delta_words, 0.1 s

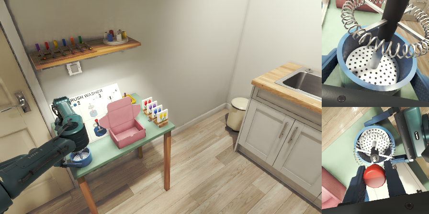R -457 713 741, -1 100 1, -98 -1 -19, 28. L -467 861 736, 83 45 33, 37 0 -93, 108. Base. Camera 900, -1 58 81, 100 1 0

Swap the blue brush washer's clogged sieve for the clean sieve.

R right 1 down 5 away 1 tipaway 0 close 10 L right 0 tipaway 0 close 10 B500500500
